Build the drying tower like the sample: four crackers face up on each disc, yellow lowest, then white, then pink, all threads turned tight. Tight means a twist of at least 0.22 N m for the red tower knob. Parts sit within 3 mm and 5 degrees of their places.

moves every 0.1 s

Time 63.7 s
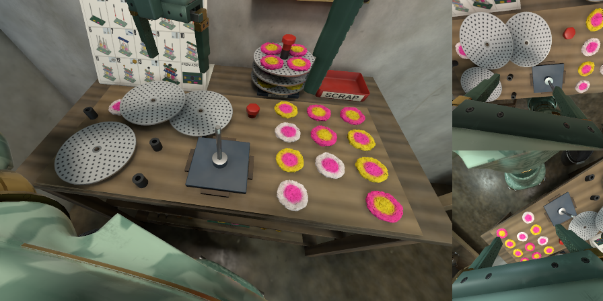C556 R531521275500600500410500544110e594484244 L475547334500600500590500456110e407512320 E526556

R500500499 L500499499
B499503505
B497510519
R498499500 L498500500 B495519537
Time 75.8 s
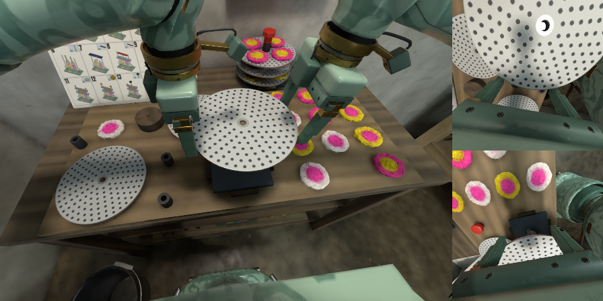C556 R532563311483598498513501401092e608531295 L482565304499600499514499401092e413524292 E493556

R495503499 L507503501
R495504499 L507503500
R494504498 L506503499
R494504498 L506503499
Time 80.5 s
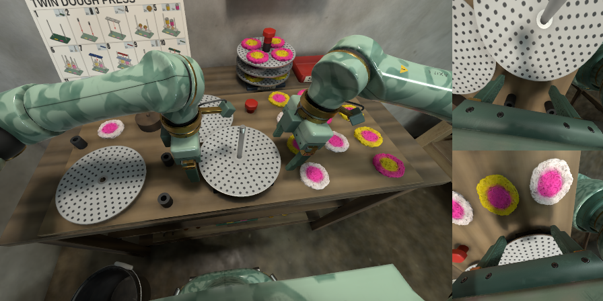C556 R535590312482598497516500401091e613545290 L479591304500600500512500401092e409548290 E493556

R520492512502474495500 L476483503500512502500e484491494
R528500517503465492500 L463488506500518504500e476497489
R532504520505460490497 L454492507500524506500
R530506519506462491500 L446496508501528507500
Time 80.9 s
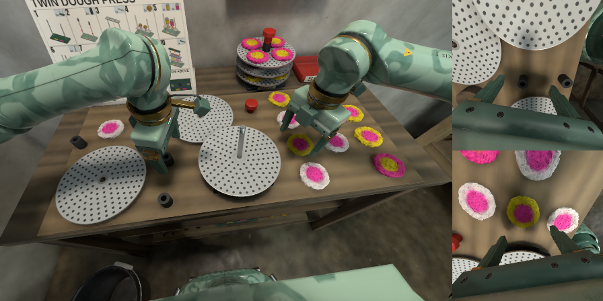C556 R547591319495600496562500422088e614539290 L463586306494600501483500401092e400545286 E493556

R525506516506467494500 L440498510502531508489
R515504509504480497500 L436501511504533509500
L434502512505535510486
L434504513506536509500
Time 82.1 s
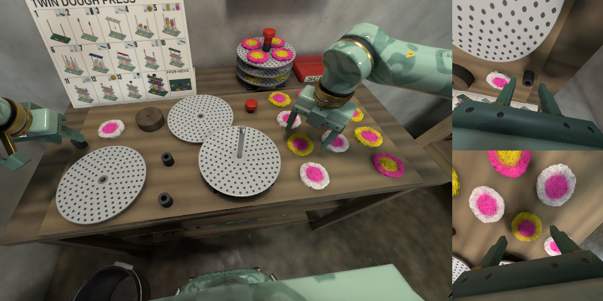C556 R552592323500600500579500439088e616537288 L397591319494592538401500484046e372567238 E493556

L494501501
hold
L500500499501500500500
hold
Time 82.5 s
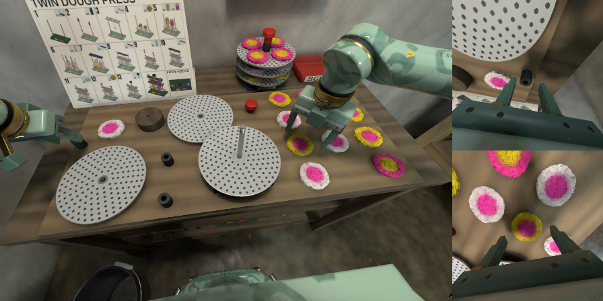C556 R552592323500600500579500439088e616537288 L395591320495592539401500487046e372567237 E493556

hold
hold
L503508503500500500493
L504517505500500500491
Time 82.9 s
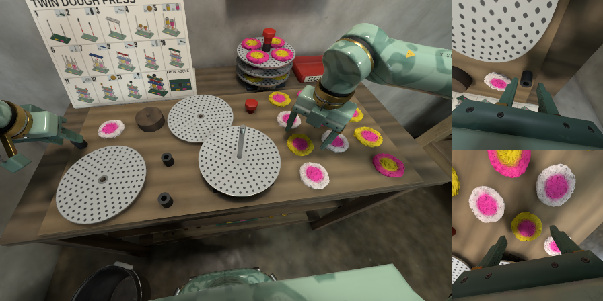C556 R552592323500600500579500439088e616537288 L395592320495592539401500487039e372568237 E493556

L503520507
L501517506e509514503
L500510503
hold
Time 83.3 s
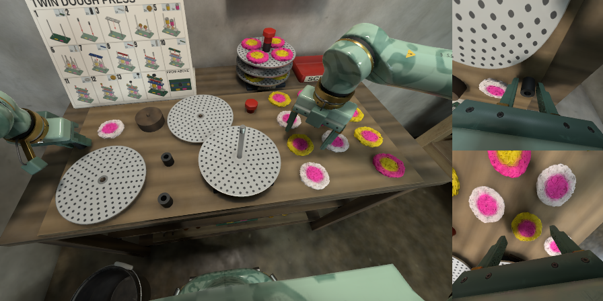C556 R552592323500600500579500439088e616537288 L396599323495592539401500487037e375573237 E493556

hold
hold
L501499500500500500463
hold
hold
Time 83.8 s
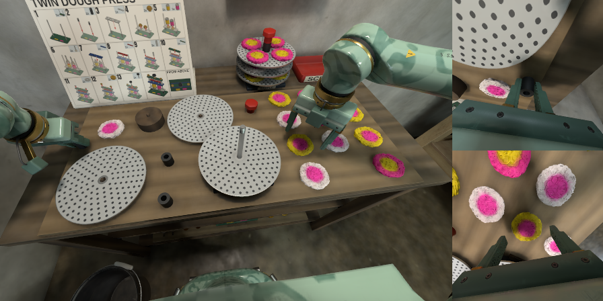C556 R552592323500600500579500439088e616536288 L396599323495592539401500487026e375573238 E493556

hold
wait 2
L500493499
L502485499
L512480498
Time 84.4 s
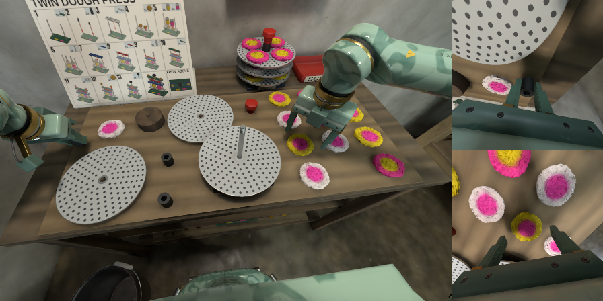C556 R552592323500600500579500439088e616537288 L397596322495592539401500487026e374572238 E493556

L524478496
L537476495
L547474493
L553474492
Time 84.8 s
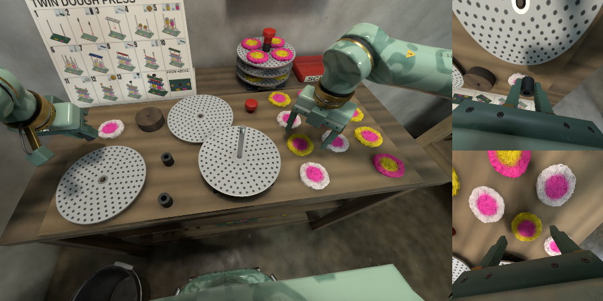C556 R552592323500600500579500439088e616536288 L410587321494592539401500487026e375567246 E493556

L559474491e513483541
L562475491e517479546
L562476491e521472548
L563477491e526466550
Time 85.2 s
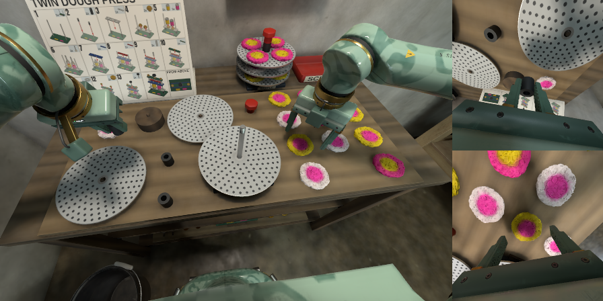C556 R552592323500600500579500439088e616537288 L438576317494592539401500487026e381558264 E493556

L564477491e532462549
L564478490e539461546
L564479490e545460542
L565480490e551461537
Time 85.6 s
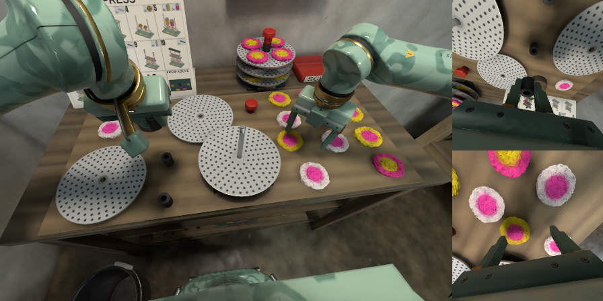C556 R552592323500600500579500439088e616536288 L464568313494592539401499487026e396541284 E493556

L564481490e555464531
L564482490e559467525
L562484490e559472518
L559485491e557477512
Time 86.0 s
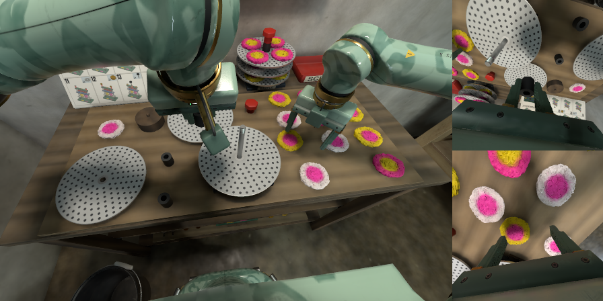C556 R552592323500600500579500439088e616537288 L489561309494592539401499487026e420527295 E493556

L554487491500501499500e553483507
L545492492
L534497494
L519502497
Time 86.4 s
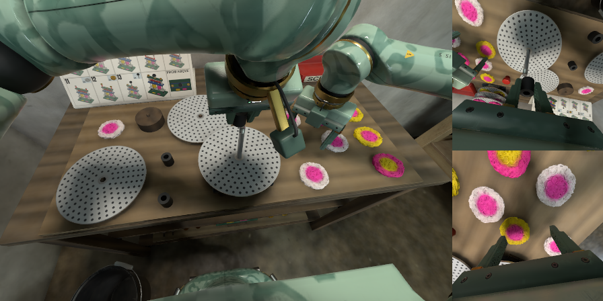C556 R552592323500600500579500439088e616537288 L506558307494592539401500487026e438521297 E493556

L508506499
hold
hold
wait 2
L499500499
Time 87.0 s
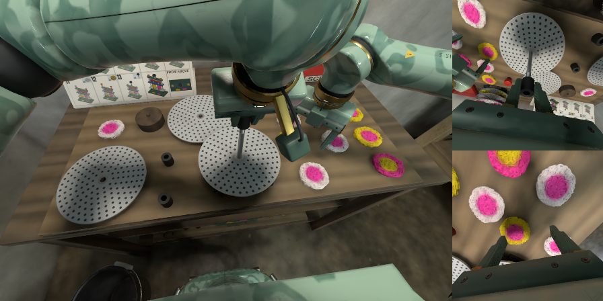C556 R552592323500600500579500439088e616537288 L507560307495592539401500487026e440523297 E493556

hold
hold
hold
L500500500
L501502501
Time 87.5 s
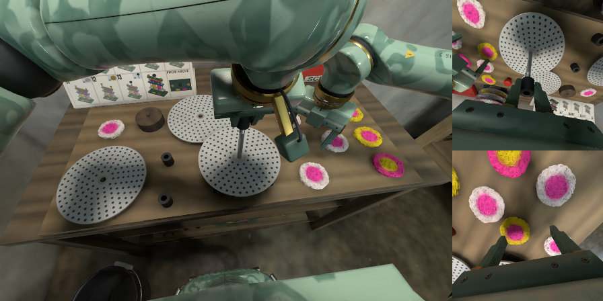C556 R552592323500600500579500439088e616537288 L507560307495592539401500487026e440523297 E493556

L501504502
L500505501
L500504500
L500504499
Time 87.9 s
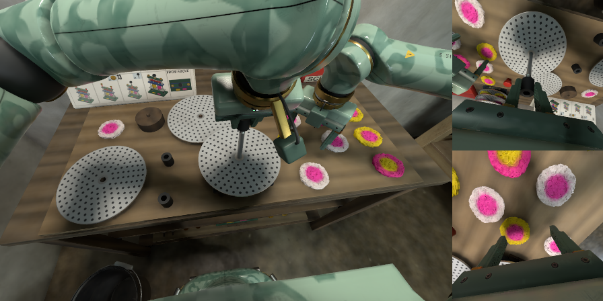C556 R552592323500600500579500439088e616537288 L507562308495592539401500487026e440525297 E493556

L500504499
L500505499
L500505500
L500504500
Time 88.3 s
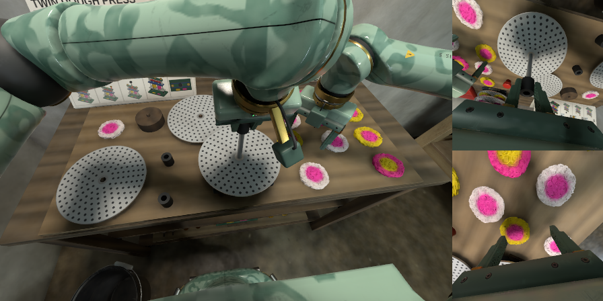C556 R552592323500600500579500439088e616537288 L507565308495592539401500487026e440527297 E493556

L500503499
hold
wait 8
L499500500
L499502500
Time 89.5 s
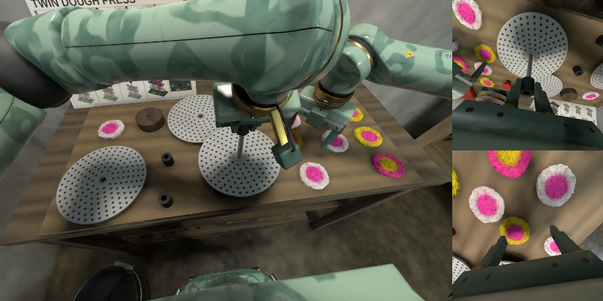C556 R552592323500600500579500439088e616537288 L507565308495592539401500487026e440527297 E493556

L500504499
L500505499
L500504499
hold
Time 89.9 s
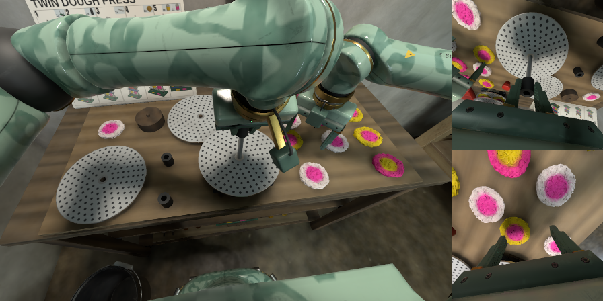C556 R552592323500600500579500439088e616537288 L507567308495592539401500487026e439529297 E493556

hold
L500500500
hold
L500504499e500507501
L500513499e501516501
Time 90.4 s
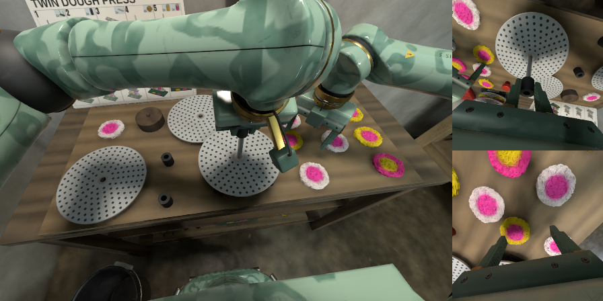C556 R552592323500600500579500439088e616537288 L507568308495592539401500487026e439530297 E493556

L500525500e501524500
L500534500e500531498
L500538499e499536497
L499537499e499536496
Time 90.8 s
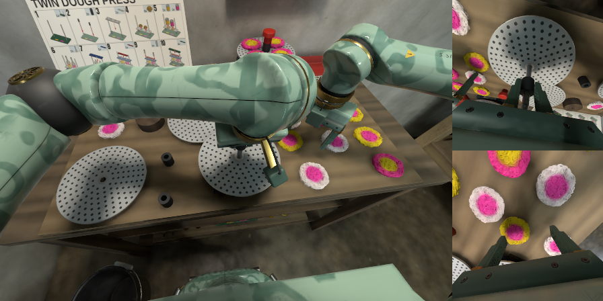C556 R552592323500600500579500439088e616537288 L507581308495592539401500487026e439542297 E493556

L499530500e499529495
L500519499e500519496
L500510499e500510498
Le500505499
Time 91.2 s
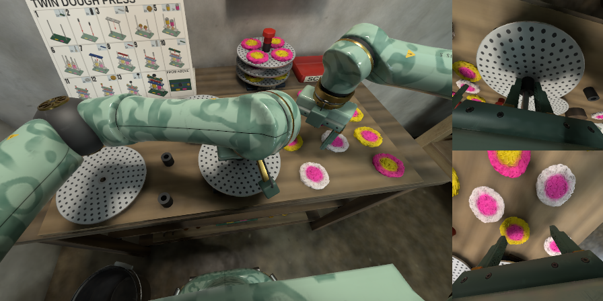C556 R552592323500600500579500439088e616537288 L507590308495592539401500487026e439551296 E493556

hold
hold
hold
R487500508 L500500500500500500518
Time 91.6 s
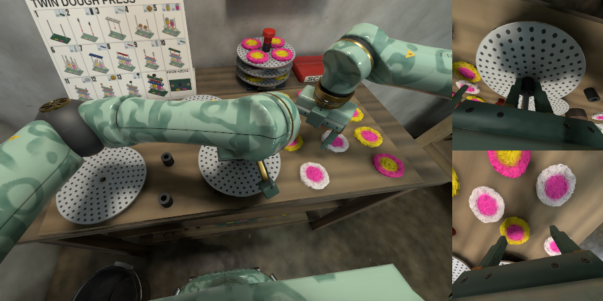C556 R552592323500600500579500439088e616537288 L507590308495592539401500487027e439552295 E493556

R476500515 L500499499
R480499513 L499494497
R493499504 L500486494
L502476490
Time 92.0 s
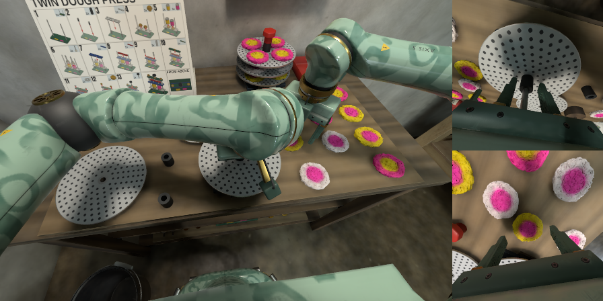C556 R546592327500600500579500439088e610537294 L507587306495592539401500487044e439548296 E493556

L502471488
L501475491
L500481498499498500500e503482501
L498488511498492500500e501489501
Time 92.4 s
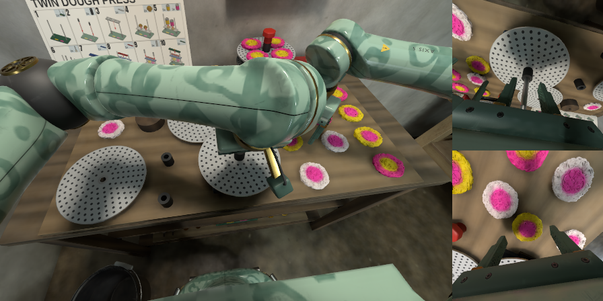C556 R546592327500600500579500439088e610537294 L507578304495592539401500487044e440537297 E493556

L495494523497484500500e501491500
L486499532496475499500e495492500
L477502535494469497504e488494500
L465507535492466495500e478499500
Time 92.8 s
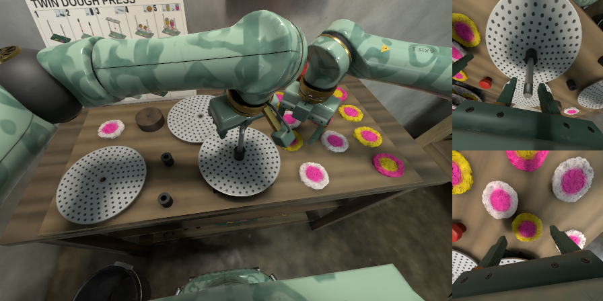C556 R546592327500600500579500439088e610537294 L500577317485595527413500450048e438534298 E493556

R499499500 L457510536492463494518e471502498
L451512533492461492500e466506496
L448513531493460491513e463509494
L446515529495461490500
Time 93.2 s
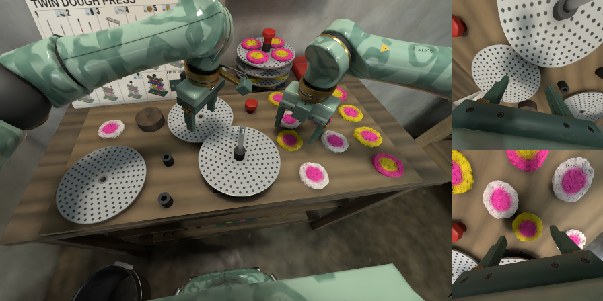C556 R546593328500600500579500439088e610537294 L480583331487599507454500411075e425536296 E493556

L446515528496463491514
L448514525498466491500
L452513523499469492503
L459511519500475494500
